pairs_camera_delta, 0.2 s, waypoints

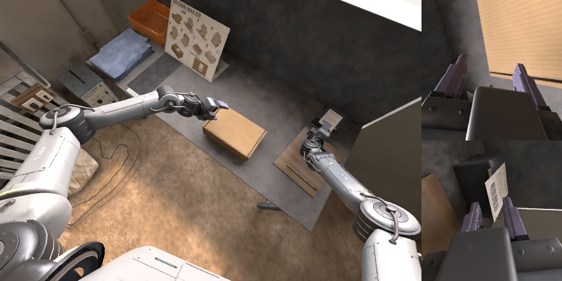R 574 -64 819, 68 -49 55, 24 -56 -79, 34. L 43 -135 764, 64 -2 77, -64 54 55, 71. Base. Camera 1625, 0 -36 -93

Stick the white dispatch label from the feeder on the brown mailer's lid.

R: position x=+11 y=-10 z=+5 rotation rx=-0.1 ry=-0.1 rz=+0.0 | L: position x=+0 y=+0 z=+0 | base forward=+0 left=+0 turn_left=+0.0
